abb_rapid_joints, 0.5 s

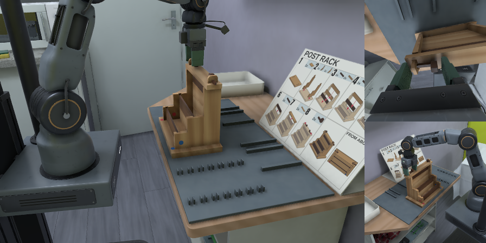R joints -32 16 88 0 75 26, 448 242 242, 0 0 -100, 11 -99 0, 67. Torso joints 406. Base. Camera 307 -706 457, 9 90 -42, 99 -11 -2
MoveAbsJ [-31.9,16.3,88.4,0.2,75.3,25.7], vmax, fine, tool0;
g_MoveTo 67.4;
Set_torso [406.1];
Set_base [0.0,0.0,0.0];

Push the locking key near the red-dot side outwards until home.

MoveAbsJ [-32.2,16.5,88.1,0.1,75.3,26.1], vmax, fine, tool0;
g_MoveTo 27.4;
Set_base [0.1,0.0,0.0];
